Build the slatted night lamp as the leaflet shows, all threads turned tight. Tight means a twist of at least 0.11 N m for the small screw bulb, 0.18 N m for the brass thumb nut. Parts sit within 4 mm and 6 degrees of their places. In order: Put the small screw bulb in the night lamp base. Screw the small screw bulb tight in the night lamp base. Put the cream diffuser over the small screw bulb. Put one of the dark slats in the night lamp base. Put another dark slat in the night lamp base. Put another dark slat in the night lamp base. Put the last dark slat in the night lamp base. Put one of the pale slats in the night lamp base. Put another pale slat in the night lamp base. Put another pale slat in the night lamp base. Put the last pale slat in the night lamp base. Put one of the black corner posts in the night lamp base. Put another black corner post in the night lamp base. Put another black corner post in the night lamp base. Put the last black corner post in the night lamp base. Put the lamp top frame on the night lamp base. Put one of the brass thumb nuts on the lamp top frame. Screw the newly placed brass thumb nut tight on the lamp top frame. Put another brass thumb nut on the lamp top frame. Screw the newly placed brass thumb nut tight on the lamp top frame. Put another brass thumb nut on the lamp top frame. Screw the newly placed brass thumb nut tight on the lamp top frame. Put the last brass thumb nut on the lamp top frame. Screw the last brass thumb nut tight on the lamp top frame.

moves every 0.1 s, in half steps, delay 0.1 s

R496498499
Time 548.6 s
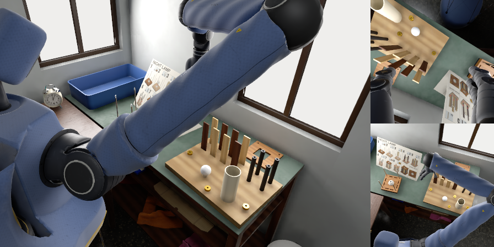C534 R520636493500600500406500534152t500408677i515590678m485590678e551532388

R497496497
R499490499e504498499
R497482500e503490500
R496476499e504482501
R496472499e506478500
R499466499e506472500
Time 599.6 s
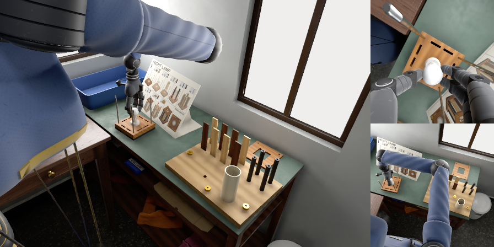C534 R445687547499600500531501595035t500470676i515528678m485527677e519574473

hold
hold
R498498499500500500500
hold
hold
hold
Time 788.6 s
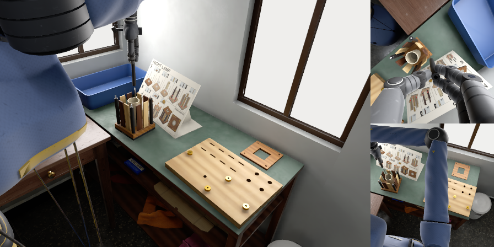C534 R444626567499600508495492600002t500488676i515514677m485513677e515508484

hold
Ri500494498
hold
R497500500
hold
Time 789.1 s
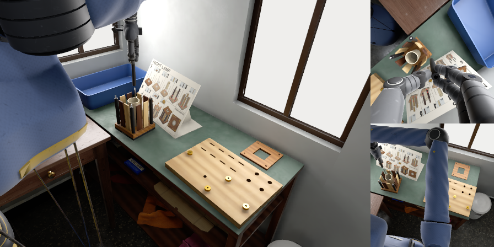C534 R444626567499600508494492600003t500488676i515514678m485513677e516508484

hold
hold
R498500499
R500502494
R500504494
R498504496
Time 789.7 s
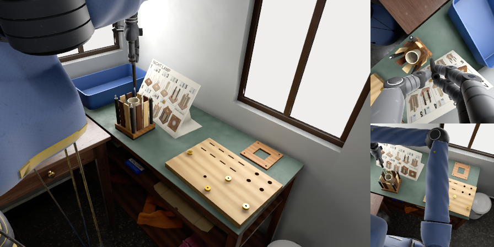C534 R445627566499600508494492599003t500488676i515514678m485513677e516509483

R497504497
R496504499
R496506499
R497506500
R497504500
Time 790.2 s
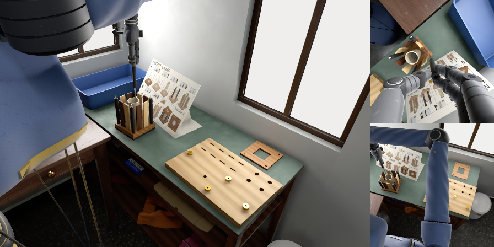C534 R445629566499600508494492600003t500488676i515514678m485513677e516510483

R496504499
R496504499
hold
hold
hold
R497522500
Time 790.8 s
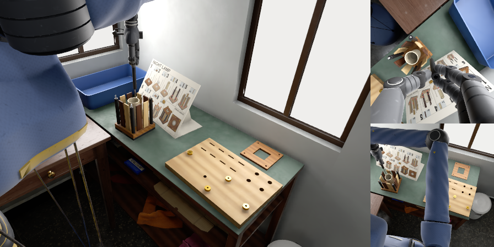C534 R445630566499600508494492600003t500488676i515514678m485513677e516511484

R497548500
R497568500e492546509
R497582500i500492497m500498500e492552509
R496590499t500506498m500497500e489560509
R497588500t500507497i500491497e489562509
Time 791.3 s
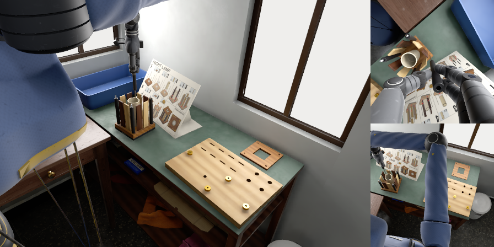C534 R445643566499600508494492600002t500488676i515514677m485512677e515519485

R497590497i500492497m500497499e488564508
R498582499e486556507
R497568497
R497546500
R498530499
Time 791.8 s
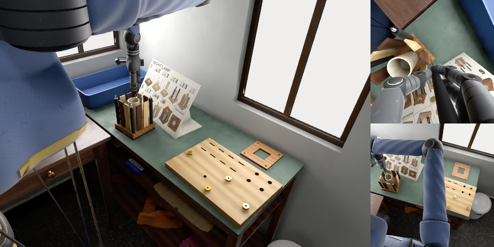C534 R444665566499600508494492600001t500489676i515514677m485511677e512533487

R498520499t500504498i500494498m500501500
R498510499
hold
hold
hold
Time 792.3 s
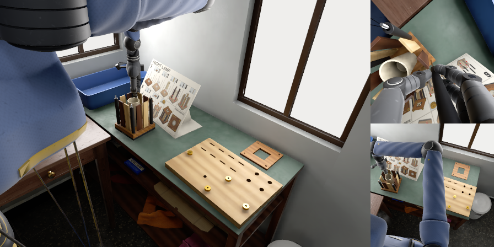C534 R444670566499600508494492599002t500488676i515514677m485511677e511537487

hold
hold
R498484499
R498470499
R497462500
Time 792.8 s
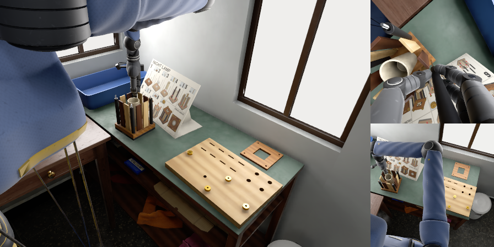C534 R444668566499600508494492599002t500488676i515514677m485511677e512535487

R497462500t500506498i500493497m500499500e502478501
R497460500t500507497i500492497e502476501
R498462499t500506498i500493497e503478503
R497460500t500504499i500494498m500500501e500478500
R496464499
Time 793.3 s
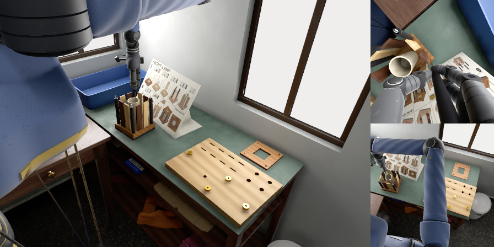C534 R445659566499600509494491599001t500489676i515514677m485512677e513530486

R497464500
R498466499
R498464499
R498470499
R497482500
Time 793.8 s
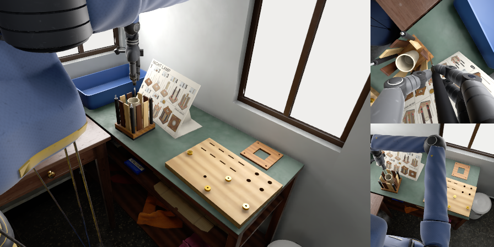C534 R445650566499600508494492599002t500488676i515514677m485512678e515524486

hold
hold
hold
R509498474500496500500e518496489
R524496447500492500500e545490472
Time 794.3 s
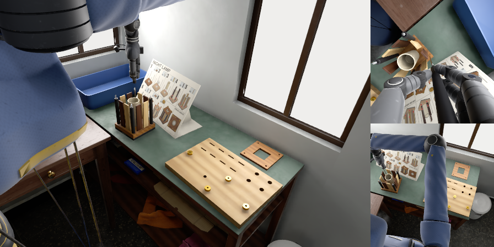C534 R445648566499600508494492599002t500488676i515514677m485512678e515523485

R539494423500488500500e565488458
R547494411500484500500t500506497i500493497m500498499e571486450
R552500402497482500500t500505498i500494498m500499499e579490441
R549496405497482500500i500493498e576488439
R548496407497482500500t500506497i500492497m500498499e572490438
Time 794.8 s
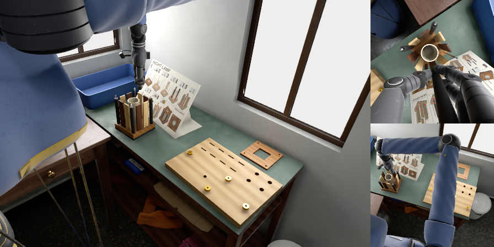C534 R457648544498600508481491598001t500489676i515514677m485511677e536518470

R548496404497482500500t500507497e569490435
R549496405497484500500e566488433
R549498405497484500500t500505498m500499500
R547508408498482499500t500506497m500498499
R543522416498482499500t500507497
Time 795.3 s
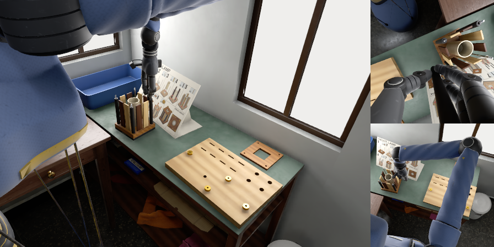C534 R470647520496600507466492594001t500489676i515514677m485512677e551515455

R529546441497488500500t500504499i500494498m500499500e530528462
R515570468e515544486
R503582487t500504498e504558498
R498584496t500505498e499560504
R497586497t500506497i500493497m500499499e496566505
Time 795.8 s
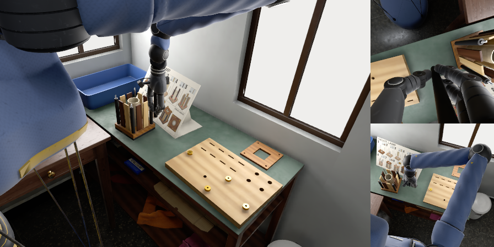C534 R477662506496600506458493590002t500488676i515514677m485512677e558524447

R498580499t500507497i500492497m500498499e493562505
R498582499e490564505
R498584499e493562502
R497584497e492562501
R496580499e489562501
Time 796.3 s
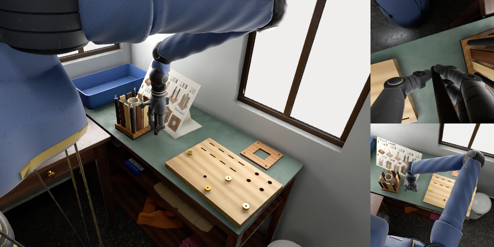C534 R478686506496600505458493591001t500489676i515514677m485511677e555541449

R497566500e490552499
R498550499e493538499
R497522500
Rt500506497i500493497
Rt500505498m500499500
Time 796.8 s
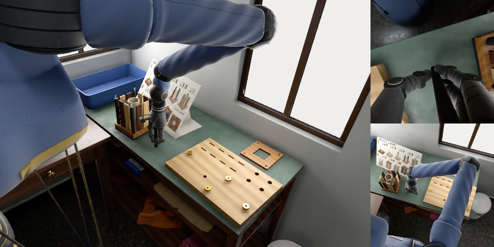C534 R477702506496600506458493591001t500489676i515514677m485511677e552552450

Rt500504499i500494498
hold
R498500499t500504498
R498504499
R497506500
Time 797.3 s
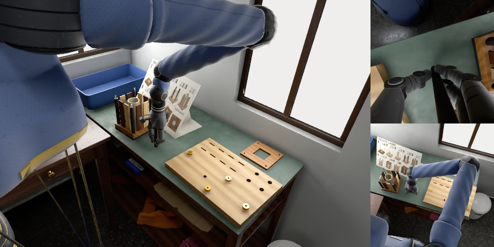C534 R477702506496600506458493591002t500488676i515514677m485512677e552552450

R496504499
R496504499
R497504500
R497504500
R498504499
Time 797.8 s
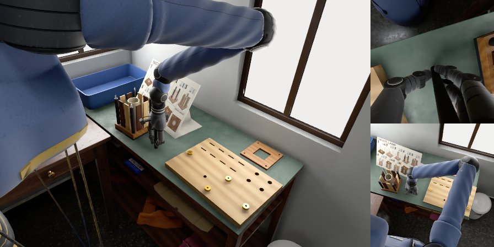C534 R477704506496600506458493590002t500488676i515514677m485511677e552554450

R498504499
R499504502
R497498500
Rt500506498i500493498
hold
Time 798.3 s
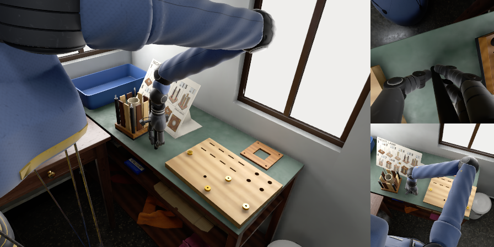C534 R477705506496600506458493590002t500488676i515514677m485511677e552555450

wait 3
Rt500505498
R499498502t500502499i500497499
Rt500499500i500501500m500501500
Rt500498500i500502500m500502500
Rt500497500i500503500m500503500
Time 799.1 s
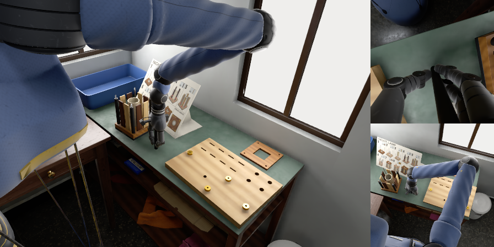C534 R477705506496600506458493591003t500487676i515515678m485511677e552555450

Rt500496500i500504500m500505500
Rt500493500i500506500m500508501
Ri500506500m500509501
Rt500496500m500508501
Ri500503500m500506501
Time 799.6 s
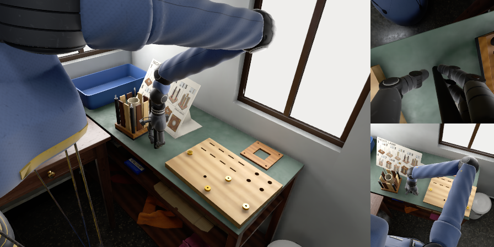C534 R477705506496600506458493591017t500480676i515522678m485518678e552555450

Ri500499500m500501500
Ri500497500m500498500
Rm500497500
hold
hold
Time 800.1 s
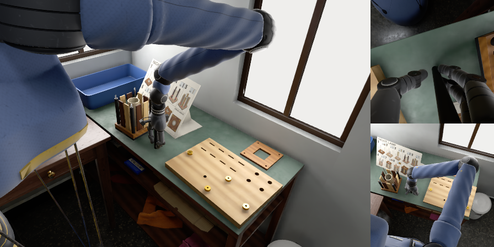C534 R477705506496600506458493591020t500479676i515521678m485521678e552555450

R498488499i500499500
R497470500
R497458500
R496456499498500499500
R496456499e502472504
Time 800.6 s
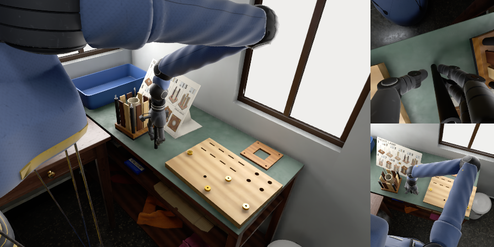C534 R477699506496600506458493591019t500479676i515520678m485520678e553552449

R497456500498500499500e502470504
R497458500e503470503
R497458500498500499500
R497454500
R496456499
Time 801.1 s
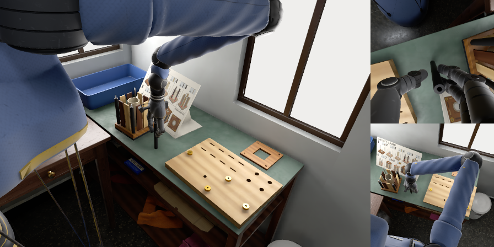C534 R477688506497600505458494591019t500479676i515520678m485520678e554543450

R496458502498500499500
R497462500
R497474500
hold
hold
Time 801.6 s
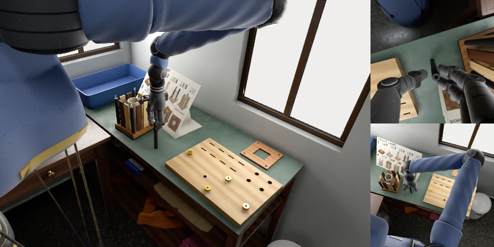C534 R477679507497600505458495591019t500479676i515520678m485520678e555537450

hold
R496496502
R496496505
hold
hold
hold
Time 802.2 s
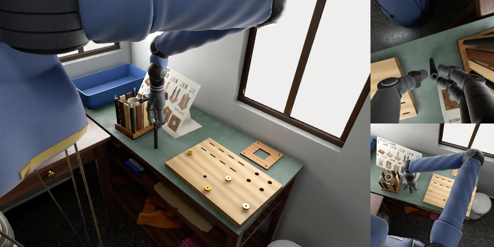C534 R477679507497600505458495591019t500479676i515520678m485520678e555537450

Rt500504500i500495500m500495500
hold
Rt500504500i500495500m500494500
Rt500504500i500495500m500494500
Rt500504500i500495500m500494500
Rt500499500i500495500m500498500
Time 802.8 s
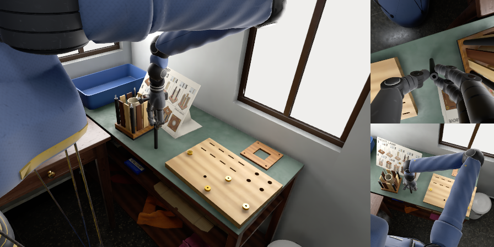C534 R477679507497600505458495591007t500484677i515514678m485513679e555537450

Rt500503499i500498499m500498499
Rt500507497i500496498m500495498
Rt500509497i500495497m500494497
Rt500506498i500496498m500495498
R497486500t500506498i500495498m500495498e499490502
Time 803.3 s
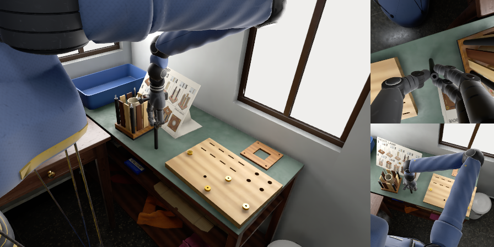C534 R477679507497600505458495591003t500486676i515513678m485511678e555537450

R497468500e504474498
R497446500
R497430497
R497412500t500507497i500494498e508444491
R497404497498500499500t500508497i500493498m500495498e504434493
